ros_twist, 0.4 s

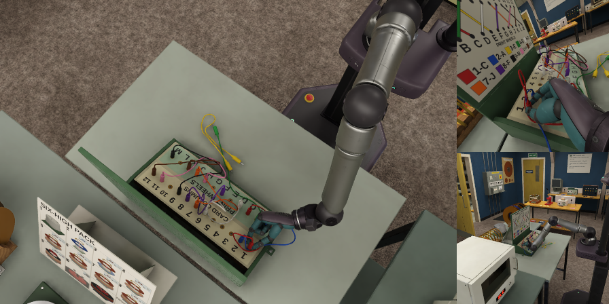R 756 27 932, 89 -6 -45, -3 -100 6, 0, tips 17 38 124, 15 59 126, 7 44 63, -10 43 56, -22 42 51. Base. Camera 913 64 2192, -25 -20 -95, -60 80 -1

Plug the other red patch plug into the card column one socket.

twist: {linear: {x: 0.002, y: 0.003, z: -0.012}, angular: {x: -0.08, y: 0.01, z: -0.03}}
gripper: {position: 0.000}
thumb: {thumb_x: 0.000, thumb_y: 0.000, thumb_z: 0.000}
index: {index_x: 0.000, index_y: 0.000, index_z: 0.000}
middle: {middle_x: 0.000, middle_y: 0.000, middle_z: 0.000}
ring: {ring_x: 0.000, ring_y: 0.000, ring_z: 0.000}
little: {little_x: 0.000, little_y: 0.000, little_z: 0.000}
cmd_vel: {linear: {x: 0.000, y: 0.000}, angular: {z: 0.000}}
